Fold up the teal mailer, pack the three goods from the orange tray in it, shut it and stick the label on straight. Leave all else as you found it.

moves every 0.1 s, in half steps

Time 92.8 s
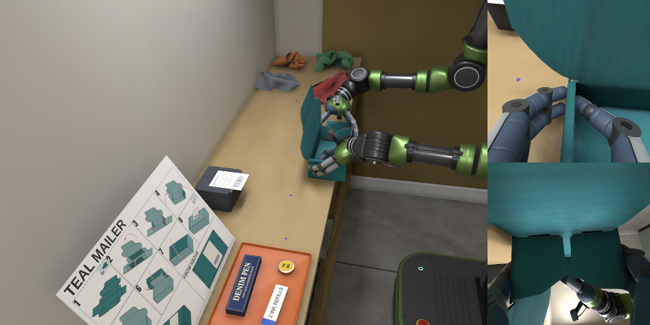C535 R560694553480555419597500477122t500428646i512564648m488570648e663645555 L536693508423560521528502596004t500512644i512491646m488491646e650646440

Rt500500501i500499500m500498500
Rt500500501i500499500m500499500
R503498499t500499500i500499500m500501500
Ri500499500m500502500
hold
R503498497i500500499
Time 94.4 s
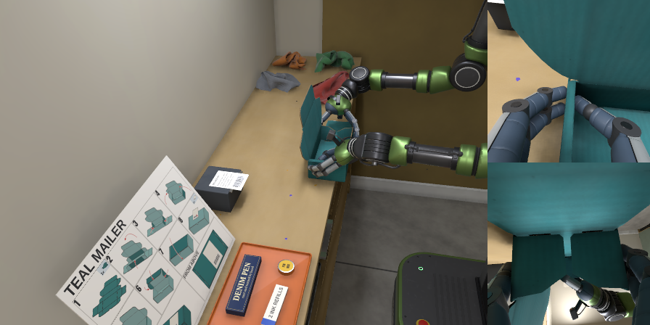C535 R561694553480555419597500476126t500425645i512565647m488571647e663645555 L536693508423560521528502596004t500512644i512491646m488491646e650646440

L507532499
L507538499
L505536498
L505534498
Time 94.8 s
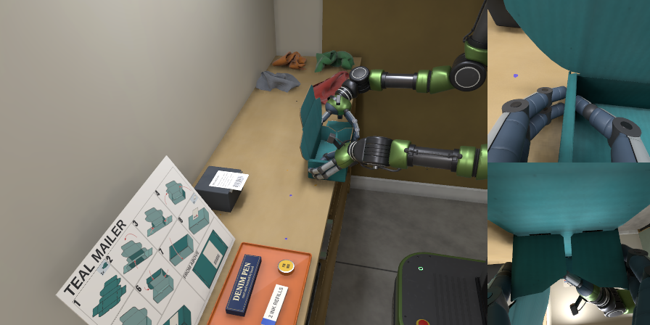C535 R561694553480555419597500476126t500425645i512565647m488571647e663645555 L536696508422559521528502596004t500511644i512491646m488490646e649646440

L505540498
L505544498
L505540498500500500500
L505538498
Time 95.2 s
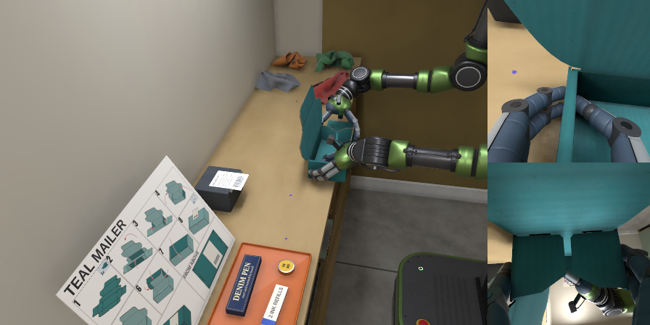C535 R561693553480555419597500476126t500425645i512565647m488571647e663645555 L536698508423561520527502596004t500511644i512491646m488490646e648646440

hold
hold
hold
L505526498
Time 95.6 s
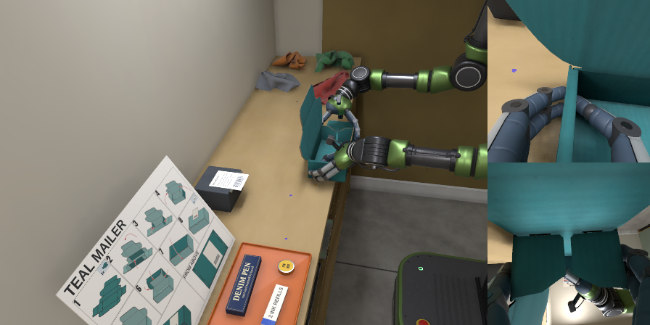C535 R561694553480555419597500476126t500425645i512565647m488571647e663645555 L536698508424562520527502596004t500512644i512491646m488490646e648646441

L505520498
Rt500499500i500501500m500501500 L504512500
R501500503t500498499i500502500m500502500 L504506500
R512498523507494499500t500496498i500503500m500503499
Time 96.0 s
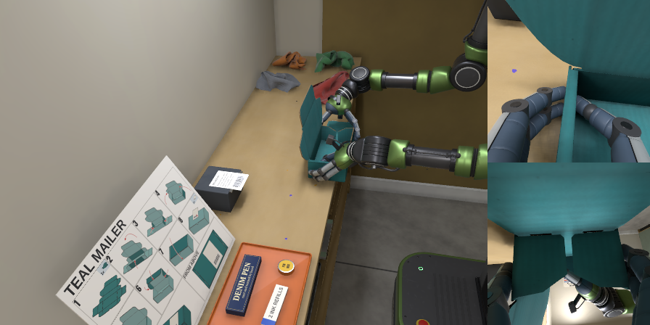C535 R561694554480555419597500476126t500423645i512567647m488573647e663646555 L536698508424562520527502596004t500512644i512490646m488490646e649646440

R525496546514488498500t500495497i500504500m500504499
R538498563524480495500t500490494i500515495m500510495
R544498568530474496500t500486490i500521490m500516490
R542478573535474496500t500491493
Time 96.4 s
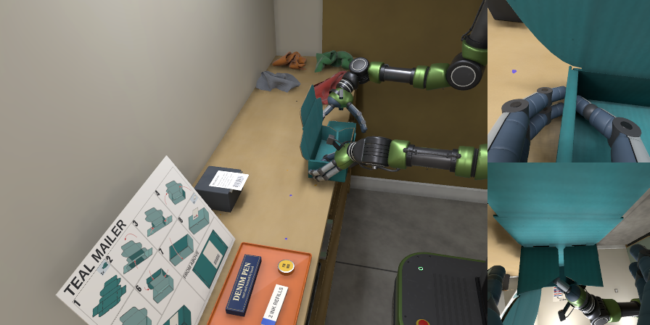C535 R567694564491566426599501488126t500411637i512584641m488584640e662645557 L536698508424561520527502596004t500512644i512491646m488490646e649646440

R537450578537474497500 L503508497
R533428583538476497500
R529426581536478499500i500501499
R521446556525484498500
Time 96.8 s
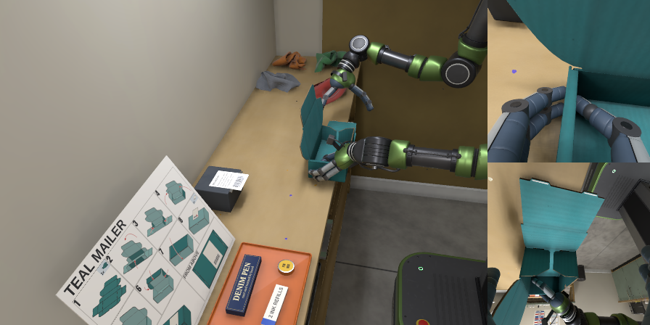C535 R573683579500581441600501502126t500409635i512590637m488590636e660645560 L536698508424561520527502596004t500512644i512491646m488490646e649646440

R511472529
hold
hold
hold
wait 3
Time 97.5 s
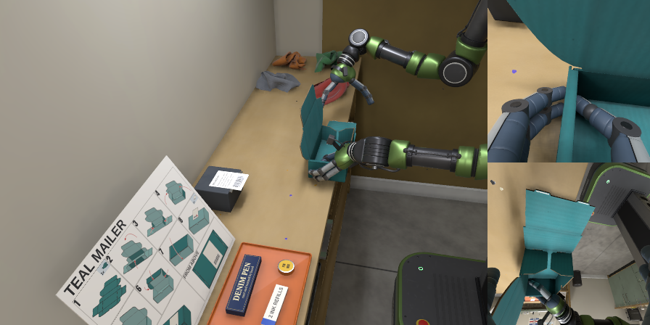C535 R574681581502583444600500504126t500409635i512590637m488590636e658644561 L536698508424561520527502596004t500512644i512491646m488490646e649646440

R499500497
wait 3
L501500498500500500500
hold
hold
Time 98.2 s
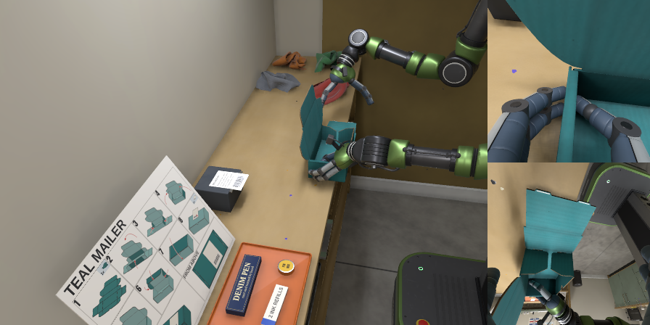C535 R574681581502583444600500504126t500409635i512590637m488590636e658644561 L536698508424562520527502596004t500512644i512491646m488490646e649646440

R501498498
hold
L503498499500500500500
hold
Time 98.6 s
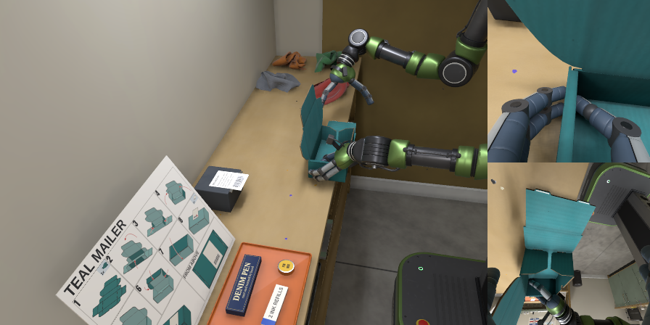C535 R574681581502583444600500504126t500409635i512590637m488590636e658644561 L536697508424562520527502596004t500512644i512491646m488490646e649646440

hold
hold
R514502498498504514500t500502502i500495503m500496503 Lt500491496i500508497m500508497
R528504497496508529500t500510507i500488508m500488508 Lt500497499i500503499m500503499
R539506496491512540500t500510508i500488508m500488508 Lt500501500i500499500m500499500
